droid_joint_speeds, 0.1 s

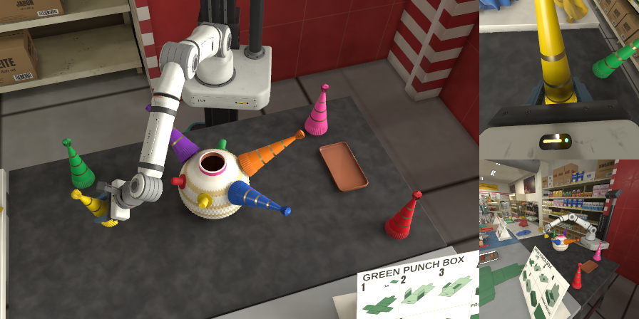R joints 9 56 65 -54 65 93, 730 -277 128, -4 -74 -67, -96 -15 23, 54. Torso joints 458. Base. Camera 1399 169 1290, -61 -3 -79, -7 100 1

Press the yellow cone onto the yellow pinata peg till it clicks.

[-0.17, 0.00, -0.41, 0.63, 0.14, -1.03, 0.60, 0.000, 0.000, 0.000, 0.00]
